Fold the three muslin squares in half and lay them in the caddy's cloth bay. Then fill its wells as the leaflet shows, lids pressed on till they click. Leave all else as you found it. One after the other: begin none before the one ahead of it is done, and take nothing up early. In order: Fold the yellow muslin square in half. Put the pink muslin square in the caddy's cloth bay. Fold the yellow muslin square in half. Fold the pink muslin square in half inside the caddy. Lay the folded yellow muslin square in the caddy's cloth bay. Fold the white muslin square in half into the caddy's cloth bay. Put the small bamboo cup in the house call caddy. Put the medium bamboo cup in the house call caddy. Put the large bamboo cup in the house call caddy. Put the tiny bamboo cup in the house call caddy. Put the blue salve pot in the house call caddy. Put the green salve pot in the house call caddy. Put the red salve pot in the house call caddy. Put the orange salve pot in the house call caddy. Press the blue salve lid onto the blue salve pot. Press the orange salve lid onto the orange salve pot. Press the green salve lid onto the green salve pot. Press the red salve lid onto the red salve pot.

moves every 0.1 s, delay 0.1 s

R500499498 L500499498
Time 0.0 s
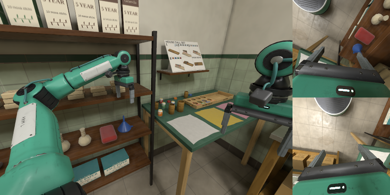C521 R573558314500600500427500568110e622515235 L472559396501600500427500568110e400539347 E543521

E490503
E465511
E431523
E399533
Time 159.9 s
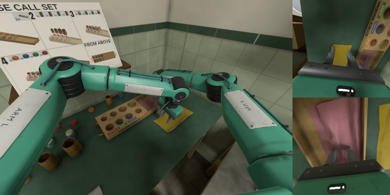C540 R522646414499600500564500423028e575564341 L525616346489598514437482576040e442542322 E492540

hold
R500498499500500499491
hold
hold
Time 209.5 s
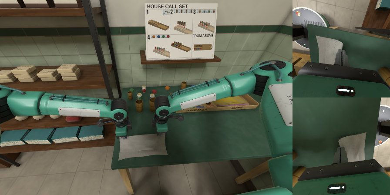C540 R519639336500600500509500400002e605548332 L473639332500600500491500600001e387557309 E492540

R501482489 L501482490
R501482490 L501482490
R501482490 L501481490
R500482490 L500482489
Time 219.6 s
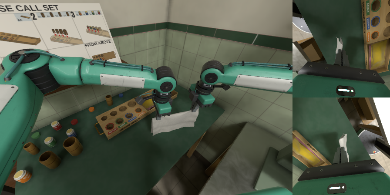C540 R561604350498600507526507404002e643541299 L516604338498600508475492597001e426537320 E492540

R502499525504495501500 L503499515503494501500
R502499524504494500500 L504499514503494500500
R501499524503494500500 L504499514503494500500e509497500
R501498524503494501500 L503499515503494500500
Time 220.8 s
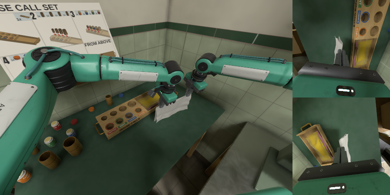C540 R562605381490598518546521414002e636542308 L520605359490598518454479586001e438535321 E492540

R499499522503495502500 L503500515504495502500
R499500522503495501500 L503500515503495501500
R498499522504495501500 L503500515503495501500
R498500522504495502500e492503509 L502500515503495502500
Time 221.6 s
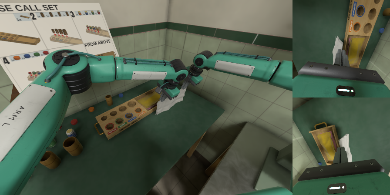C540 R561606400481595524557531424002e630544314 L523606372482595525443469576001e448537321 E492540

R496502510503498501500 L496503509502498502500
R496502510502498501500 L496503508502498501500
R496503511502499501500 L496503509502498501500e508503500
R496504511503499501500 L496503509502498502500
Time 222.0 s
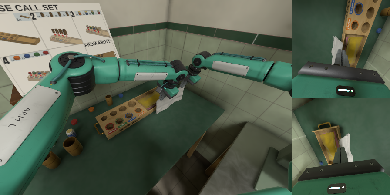C540 R559607405479594526558534426002e628546317 L522607377479594527442466574001e451539321 E492540

R496503511503498501500 L497503509502499502500
R496503510502498501500 L497504508502499502500
R496503507502499501500 L496504506502499501500
R496504504502500501500 L495505503502499501500
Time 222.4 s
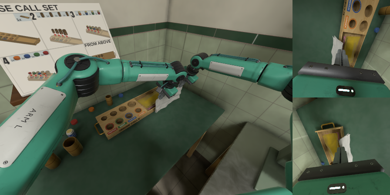C540 R558610410476593528559537429002e626548319 L521609381476593529441463572001e454540321 E492540

R496505502502500501500 L495505502
R496505502501500501500 L496505502501500501500
R497505503501500501500 L496505502502500501500
R497504503502500501500 L496505501
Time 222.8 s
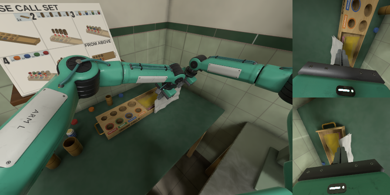C540 R556612412475592530559539429002e625549320 L520612383475592530441461571001e454541321 E492540

R498502501 L497503500
R499500499
hold
hold
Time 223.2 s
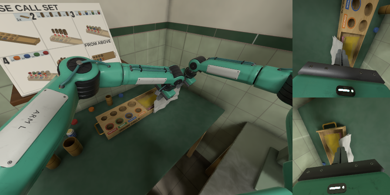C540 R556613413474591531558541430002e625550320 L519614383475592531442460570001e454542321 E492540

hold
hold
hold
hold
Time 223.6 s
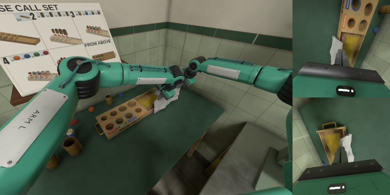C540 R556613412474591531558541430002e625550320 L519614383475592531442460570001e454542321 E492540

hold
hold
hold
hold
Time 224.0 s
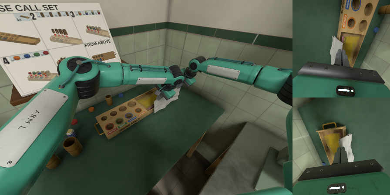C540 R556613412474591531558541430002e625550320 L519613383475592531442460570001e454542321 E492540

hold
hold
hold
R492500507 L492500507501500501500
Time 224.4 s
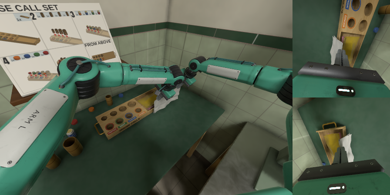C540 R556613412474591531558541430002e625550320 L519613383475592531442460570001e454542321 E492540

R485501516501500501500 L485502516
R481503521e476503517 L481503520501499501500
R481503521502500501500 L480503520501499501500e500505501
R482501519 L482502519502500501500
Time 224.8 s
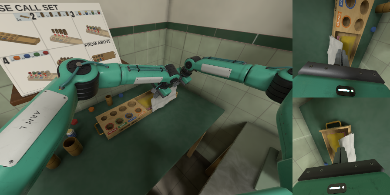C540 R550615419473591532558542430002e619551324 L514615390473591532442458570001e452544322 E492540

R484501518502500501500 L483502518
R486505516 L485506515501500501500
R488509513 L487509513
R489511512502501500500 L489511512501500501500
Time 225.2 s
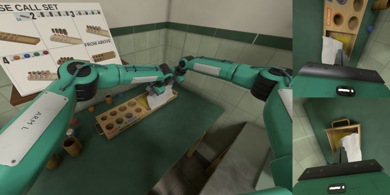C540 R544617427472590533558543431002e610553330 L507617398472590534442456569001e451546322 E492540

R489511511 L489511511
R489510511501500500500 L489510511
R489510511 L489510511501500500500
R489510511501500500500 L489511511
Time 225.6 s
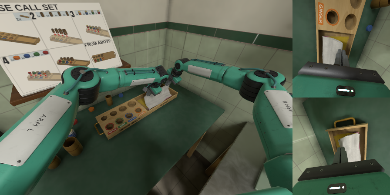C540 R540622432472590534557544431002e603557333 L503622403472590534443456569001e451550323 E492540

R489510511 L489511511501500501500
R491510510501500501500e479508508 L490510509
R492509509e480508506 L491509508
R492507508502500500500 L492508508501500500500
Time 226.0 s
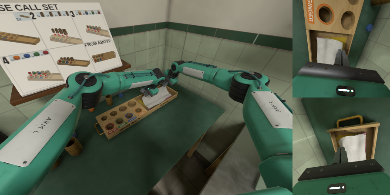C540 R536627437471589535557545431002e596561336 L499627408471589535443455569001e452555323 E492540

R492508507 L492509507
R492509507 L491509507501500501500
R492509508 L491508508
R492508508501500501500 L492508507
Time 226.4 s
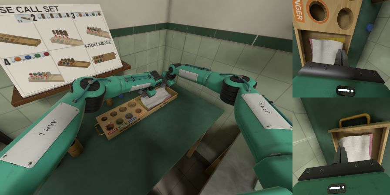C540 R532632441471589536557546432002e590565338 L495632412470589536444454568001e453559323 E492540

R492507507 L492507507501500500500
R494506505 L493506505
R495504504 L495505503
R496504503 L495504503
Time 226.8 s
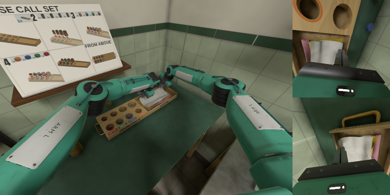C540 R530636444470588536557547432002e583569339 L493636415470588536444453568001e454563323 E492540

R496504502 L495504503
R496504502 L495505503
R496504502 L496504502
L497502500
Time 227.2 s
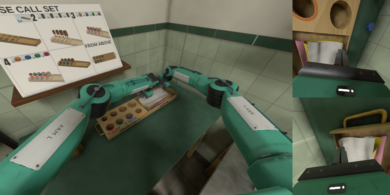C540 R528638446470588536556547432002e579571340 L491638417470588536444453568001e456566322 E492540

R498499499
hold
hold
hold
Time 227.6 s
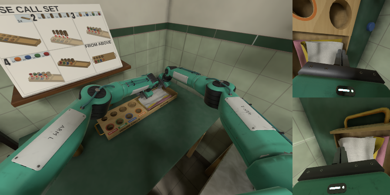C540 R528639447470588536557547432002e576572340 L491639417470588536444453568001e456567322 E492540

hold
L498498498
R499497498
hold
L498498497
hold
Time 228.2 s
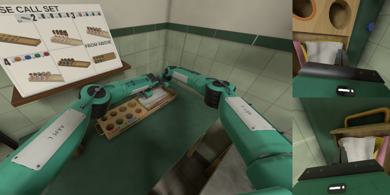C540 R528638447470588536557547432002e576572340 L491639417470588536444453568001e456567322 E492540

hold
hold
R502493495500500499500 L501493496
R504488493 L503488493499500500500
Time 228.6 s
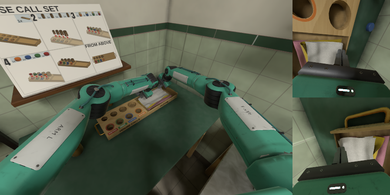C540 R528638447470588536557547432002e576572340 L491638417470588536444453568001e455566322 E492540

R505484492499500499500 L504485492499500499500
R504485492 L504486492
R504485492499500499500 L503486492499499499500
R504486492 L503486492
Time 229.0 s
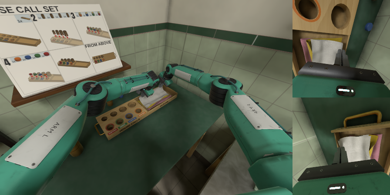C540 R529633445471589535557546432002e581568340 L493634415471589535443454569001e453563323 E492540

R504485493499500499500 L503486492499500499500
R504486492 L503486492499500499500
R505486492499500499500 L503486492498500499500
R507487491499500499500 L505488490498500499500
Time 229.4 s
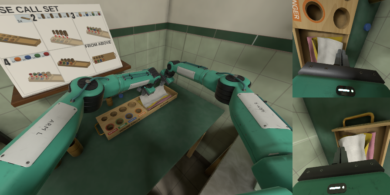C540 R531628442472590534558544431002e586565339 L494628413472590534442456569001e451559323 E492540

R506488490498500498500 L506489490498500499500
R506489490498500498500 L505488490498500499500
R506488491498500498500e503492500 L505488491498500499500
R506488491e503491499 L505488491498500498500
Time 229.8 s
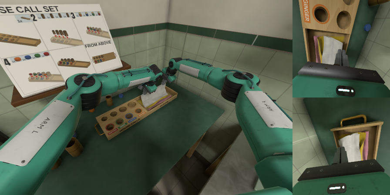C540 R534623439474591532558541430002e591561338 L497624409474591531442459570001e450556323 E492540

R506488491498500498500 L506489490e502494499
R506489490 L505489490499500499500e501495499
R506490491498500499500 L505490490498499499500e504497499
R506493491498500498500 L505494490498499498500e503500500
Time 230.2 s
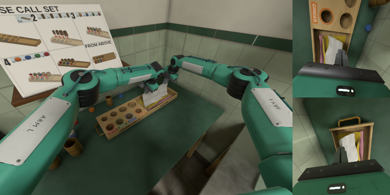C540 R537619435476592529559538429002e594557337 L500619406475592530441461571001e450552323 E492540

R506494491498500498500 L505495491498500498500e503499500
R506495490499500498500 L504495491498500498500
R506494490499500498500 L505494490498500499500
R506494491498500498500 L506494490498500499500
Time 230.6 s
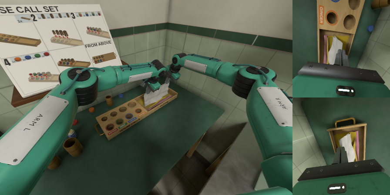C540 R540617432478594527560535428002e597555335 L503617403478594527440466572001e449551323 E492540

R506494491 L506494490498500498500
R506495491498500499500 L505495490498500498500
R506496490 L505496490
R507497490499500499500 L506498489499500500500
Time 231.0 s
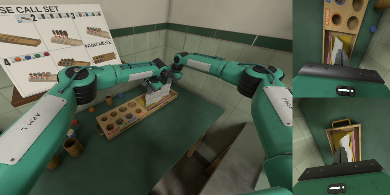C540 R543615429480595524561532427002e600553334 L505615399480595524439469573001e449550323 E492540

R507498490499500498500 L507499489499500499500
R507498490 L507499489499500499500
R507499489499500499500 L506499489
R507499489 L506499489499500499500
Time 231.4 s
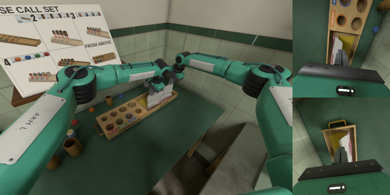C540 R546615425481596523561530427002e604552332 L509615396481596523439470573001e448549323 E492540

R507498490499500499500 L506499489
R506498491 L505499490499500499500
R504498494 L503499493499500500500
R501499497
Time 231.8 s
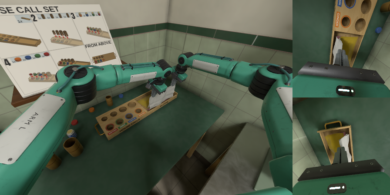C540 R549615421482596521561528426002e609552330 L512615392482596522439472574001e448549323 E492540

hold
hold
hold
hold
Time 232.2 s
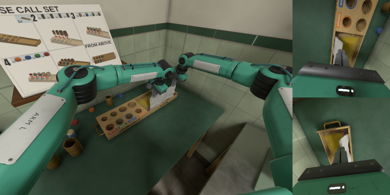C540 R549615421482596521561528426002e609552330 L512615391482596521439472574001e449549323 E492540

hold
hold
hold
hold
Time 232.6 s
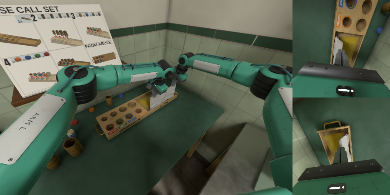C540 R549615421482596521561528426002e609552330 L512615391482596521439472574001e449549323 E492540

hold
hold
hold
hold
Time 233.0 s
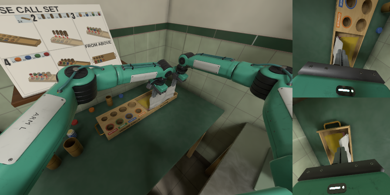C540 R549615421482596521561528426002e609552330 L512615391482596521439472574001e449549323 E492540

hold
hold
R497500502 L496501501
R494503505 L494503505
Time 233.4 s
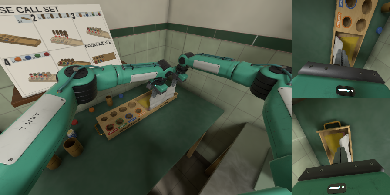C540 R549615421482596521561528426002e609552330 L512615391482596521439472574001e449549323 E492540

R493504507 L492504507
R493504507 L492504507
R493503506 L493504506
R493504506 L493504505
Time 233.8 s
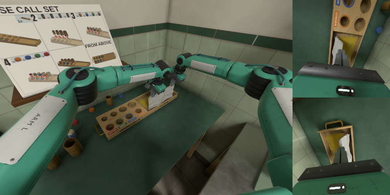C540 R547617424482596521561528426002e605553332 L510617394482596521439472574001e449551323 E492540

R493505506 L493505505e505504500
R493507507 L492507506
R493507507501500500500 L492507507
R493507506e485505506 L492508507501500500500
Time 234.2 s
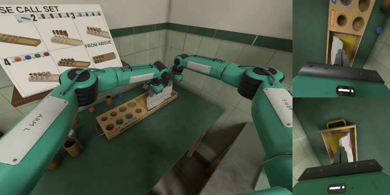C540 R544620427482596521561528426002e601555334 L507620397482596521439472574001e449552323 E492540

R493508506501500500500 L492508506
R493507506 L492507506501499501500
R494507506501500501500 L493507506501499501500
R495507506 L494508505501500501500
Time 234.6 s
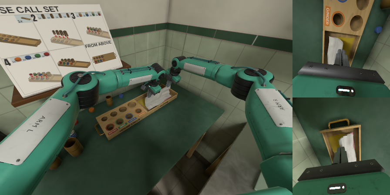C540 R541624430481596522561529426002e596557336 L504623401481596522439471574001e449555323 E492540

R495508505502500500500 L494508504
R494508504502500500500 L494508504501500501500
R494507504 L493507504
R495507505501500501500 L494507504501500501500
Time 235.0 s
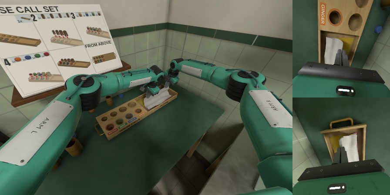C540 R539627433480595524561531427002e593560337 L502627403480595523439470573001e450557323 E492540

R495507505 L494508504
R494508505501500501500 L494508504501500501500
R494507504502500500500 L494508504502500501500
R495508504502500500500 L494508504
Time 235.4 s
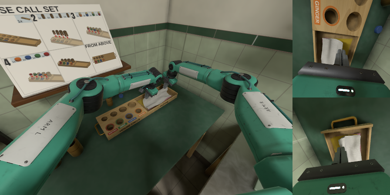C540 R537631435479595524561532427002e589563338 L500631406479595524440468573001e451560323 E492540

R495508504 L495508504
R495509504501500501500 L495508504501500501500
R496508504 L495508503
R496508503 L495508503
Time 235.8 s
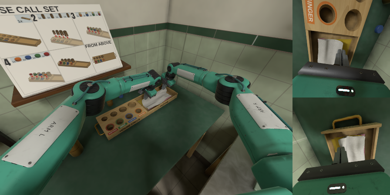C540 R535635438478594526560534428002e585566339 L498635408478594526440466572001e453563323 E492540

R495508504502500500500 L494509504501500501500
R495507504 L494508504
R497504501 L496504501
L498501498501500500500
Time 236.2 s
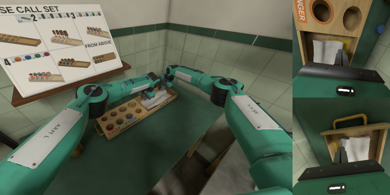C540 R533639440477594527560535428002e581570340 L496639411477594527440465572001e454567322 E492540

hold
L499498498
hold
hold
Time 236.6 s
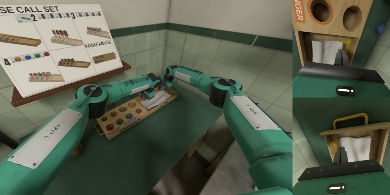C540 R533639440477593527560536428002e581570340 L496640411477593528441464572001e454567323 E492540

R498499500500500501510 L498499499500500500510
R497498501500500501522 L496499501500500500522
R497498500
R498498500
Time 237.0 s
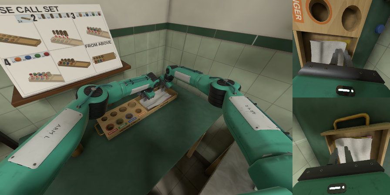C540 R533640441476593527560536428024e580571340 L495640411477593527441464572024e454567322 E492540

R497497501501500500500 L497497500501500500500
R495495502 L495495503
R494494504502500500500 L493494505501500501500
R494494505502500501500 L494495505501500501500
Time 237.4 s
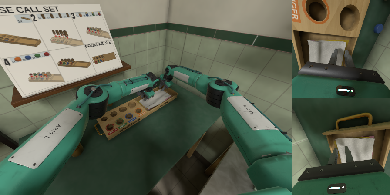C540 R532639442476593528560537429024e577571340 L494639413477593528441464572023e454567322 E492540

R494495504 L494495504502500501500
R494493503501500501500 L494493504502500501500
R496484501 L496485501
R499475498502501501500e503487502 L499477498501500501500e501487501
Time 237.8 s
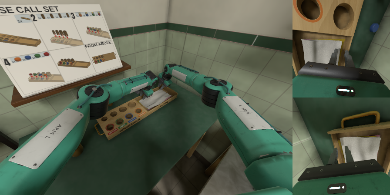C540 R529637445475592529559539429024e573571341 L492637415475592530441461571023e455567322 E492540

R501471496 L500471497
R503471495 L501471496
R506473490499500499500 L505473490499500499500
R510474484497500498500 L509475484498500498500
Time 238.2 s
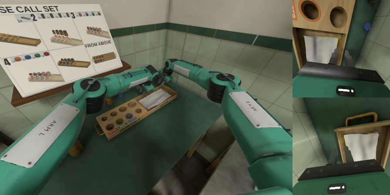C540 R530626445474591531558540430024e578564341 L493626415474592531442460571023e453560323 E492540

R514474480496499497500 L513475480497500497500
R513476480497499497500 L514476480497500497500
R508485487498500498500 L508485487
hold
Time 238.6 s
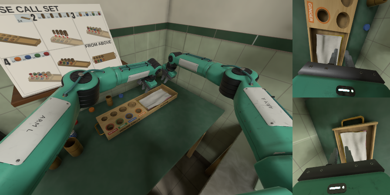C540 R535616438478594527560535428024e588557339 L498616408478593528440464572023e450552323 E492540

R499499499 L498500499499500500500
L498500499
hold
hold
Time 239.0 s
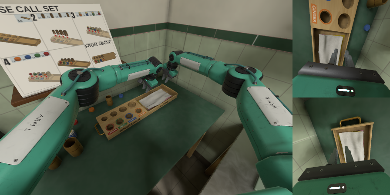C540 R536615437478594526560534428024e589556338 L499615407478594526440466572023e450552323 E492540

hold
R494498489498506503504e503497499 L501497481500499498500e489491501
R489497479496513506508e511494497 L504496464499498497500
R487495474496516507500e515493495 L504493454499498496500
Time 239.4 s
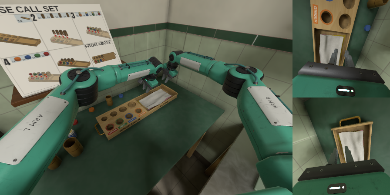C540 R535615436478594526557534426028e590555338 L499615405478594526440466572023e447550323 E492540

R486495473496516506503 L506494452499498496500
R487496475495515506500 L506494454499498496500
R487497476495515507504 L506495455498498496500
R487497476495516507500 L506494455498498496500e482491497
